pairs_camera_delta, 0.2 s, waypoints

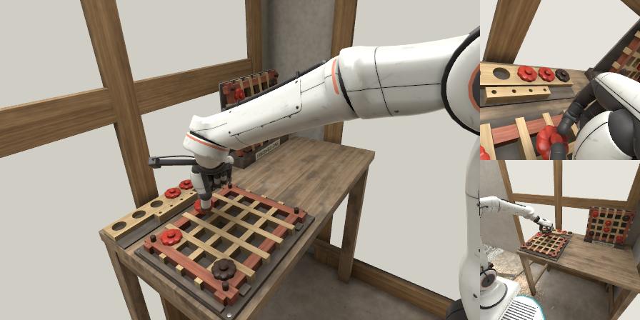R -95 117 762, -1 87 50, -12 -50 86, 4, tips 24 47 155, 26 83 157, 9 64 90, -14 60 81, -31 59 73. Base. Camera 524, -6 -90 -44

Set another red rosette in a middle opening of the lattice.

position x=+45 y=+9 z=-25 rotation rx=-0.7 ry=+0.1 rz=-0.1 grip=-4 thumb thumb_x=+0 thumb_y=+6 thumb_z=-2 index index_x=+1 index_y=-6 index_z=-3 middle middle_x=+0 middle_y=+0 middle_z=+0 ring ring_x=-1 ring_y=+1 ring_z=-2 little little_x=+0 little_y=+0 little_z=-1
